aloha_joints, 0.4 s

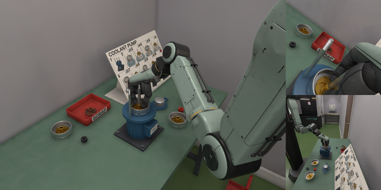R joints 35 3 109 24 -83 -35, 517 -187 166, -1 4 -100, 100 7 -1, 8, tips 19 38 149, 21 75 150, 8 54 75, -14 52 67. Torso joints 755. Camera 85 327 678, 51 -63 -58, -77 -63 1
[0.617, 0.050, 1.897, 0.421, -1.456, -0.613, 0.07, 0.019, 0.038, 0.149, 0.021, 0.075, 0.150, 0.008, 0.054, 0.075, -0.014, 0.052, 0.067, 0.755]

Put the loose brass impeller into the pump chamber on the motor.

[0.616, 0.057, 1.916, 0.418, -1.480, -0.601, 0.10, 0.019, 0.035, 0.149, 0.020, 0.079, 0.150, 0.008, 0.054, 0.075, -0.014, 0.052, 0.067, 0.755]
